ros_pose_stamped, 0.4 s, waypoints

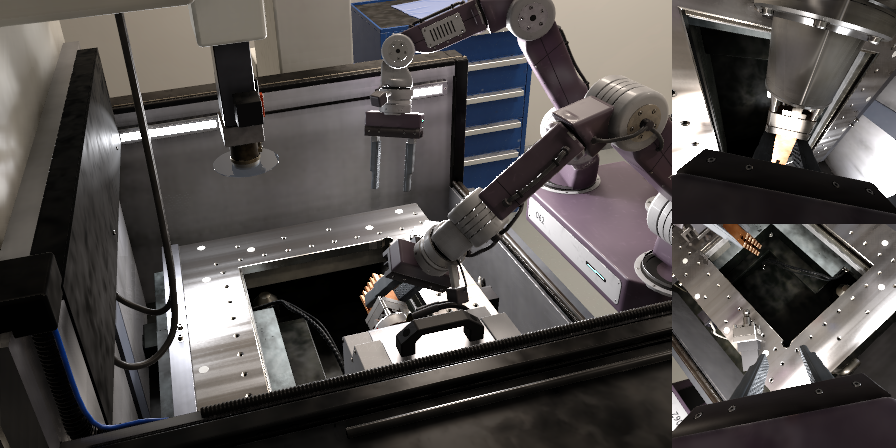R 463 -183 1067, 17 29 -94, 86 -50 0, 54. L 579 106 1010, 44 -44 -78, 87 0 49, 25. Camera 845 988 1728, -19 -83 -52, -97 25 -6
right_pose: {position: {x: 0.4626, y: -0.1835, z: 1.0670}, orientation: {x: -0.854, y: -0.491, z: -0.148, w: 0.085}}
right_gripper: {position: 0.0543}
left_pose: {position: {x: 0.5795, y: 0.1057, z: 1.0098}, orientation: {x: 0.707, y: 0.626, z: 0.021, w: 0.327}}
left_gripper: {position: 0.0252}

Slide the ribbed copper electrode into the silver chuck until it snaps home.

right_pose: {position: {x: 0.4624, y: -0.1859, z: 1.0669}, orientation: {x: -0.854, y: -0.491, z: -0.149, w: 0.086}}
left_pose: {position: {x: 0.5788, y: 0.1043, z: 1.0099}, orientation: {x: 0.708, y: 0.625, z: 0.024, w: 0.329}}
left_gripper: {position: 0.0602}
